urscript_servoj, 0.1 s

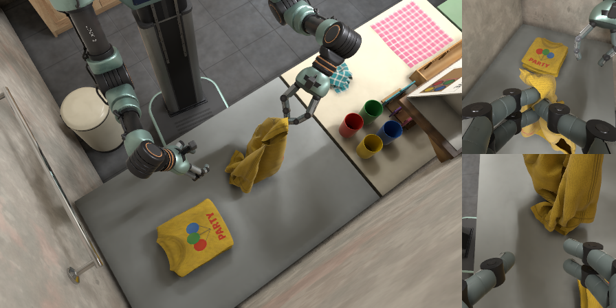R joints 17 2 95 36 -111 7, 489 -124 207, -5 53 -85, 100 10 0, 49, tips 0 -34 146, 12 33 147, -12 33 147. L joints 15 18 112 62 -90 47, 535 142 346, 34 -71 -61, -90 -43 0, 0, tips 0 4 142, 12 -6 145, -12 -6 144. Torso joints 848. Base. Camera 824 -182 1197, -29 15 -94, 44 90 1
servoj([0.2955, 0.0306, 1.6505, 0.6333, -1.9341, 0.1247]) # right
rq_move(155) # right
set_thumb([0.000, -0.034, 0.146]) # right
set_index([0.012, 0.033, 0.147]) # right
set_middle([-0.012, 0.033, 0.147]) # right
servoj([0.2656, 0.3110, 1.9472, 1.0908, -1.5728, 0.8222]) # left
rq_move(255) # left
set_thumb([0.000, 0.004, 0.142]) # left
set_index([0.012, -0.006, 0.145]) # left
set_middle([-0.012, -0.006, 0.144]) # left
set_torso([0.848])
set_base([0.000, 0.000, 0.0000])

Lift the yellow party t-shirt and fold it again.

servoj([0.3009, 0.0343, 1.6384, 0.6367, -1.9304, 0.1221]) # right
rq_move(154) # right
servoj([0.2715, 0.3008, 1.9391, 1.0818, -1.5772, 0.8181]) # left
set_thumb([0.000, -0.011, 0.133]) # left
set_index([0.012, 0.008, 0.137]) # left
set_middle([-0.012, 0.008, 0.137]) # left
set_base([-0.015, 0.003, 0.0903])
